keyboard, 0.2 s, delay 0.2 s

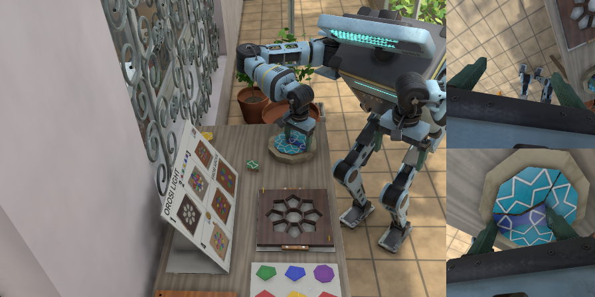R 166 1037 1238, -4 100 4, -72 -6 69, 82. L 386 806 867, 0 100 0, -69 0 72, 110. Base. Camera 1085, -7 64 76, 99 11 0

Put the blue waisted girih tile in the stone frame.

R> f1 x10
